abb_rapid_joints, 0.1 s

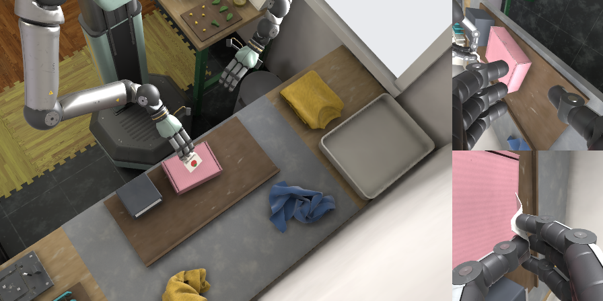R joints 33 36 -103 106 65 -55 40, 514 -120 144, 83 3 -56, 56 1 83, 0, tips 0 -7 144, 23 -1 145, 0 6 146, -23 -1 145. L joints 42 70 -87 111 -20 13 40, 410 161 177, 14 -78 -61, -17 58 -79, 39, tips 0 29 145, 23 -27 147, 0 -27 147, -23 -28 147. Torso joints 915. Base. Camera 878 -431 1484, -20 30 -93, 64 76 11
T_ROB_R: MoveAbsJ [32.9,36.4,-103.0,106.4,65.2,-55.1,39.8], vmax, fine, tool0;
T_ROB_R: g_MoveTo 0.0;
T_ROB_R: Set_thumb [0.0,-7.5,144.5];
T_ROB_R: Set_index [23.0,-1.3,144.8];
T_ROB_R: Set_middle [0.0,6.4,146.2];
T_ROB_R: Set_ring [-23.0,-1.4,144.9];
T_ROB_L: MoveAbsJ [41.8,70.3,-86.5,111.3,-20.1,13.5,39.9], vmax, fine, tool0;
T_ROB_L: g_MoveTo 38.7;
T_ROB_L: Set_thumb [0.0,29.2,144.8];
T_ROB_L: Set_index [23.0,-26.8,146.9];
T_ROB_L: Set_middle [0.0,-27.2,146.6];
T_ROB_L: Set_ring [-23.0,-27.6,146.9];
Set_torso [915.1];
Set_base [0.0,0.0,0.0];

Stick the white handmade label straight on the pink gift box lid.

T_ROB_R: MoveAbsJ [30.7,26.5,-102.5,96.4,79.6,-59.0,33.3], vmax, fine, tool0;
T_ROB_R: Set_thumb [0.0,-3.8,143.2];
T_ROB_R: Set_index [23.0,-0.7,144.8];
T_ROB_R: Set_middle [0.0,-1.9,141.9];
T_ROB_R: Set_ring [-23.0,-1.6,144.9];
T_ROB_L: MoveAbsJ [43.1,59.6,-85.0,102.8,-25.8,15.6,48.7], vmax, fine, tool0;
T_ROB_L: g_MoveTo 38.3;
T_ROB_L: Set_thumb [0.0,28.5,144.0];
T_ROB_L: Set_index [23.0,-26.3,147.1];
T_ROB_L: Set_middle [0.0,-26.9,146.6];
T_ROB_L: Set_ring [-23.0,-27.5,147.0];
Set_base [0.1,0.1,0.0];
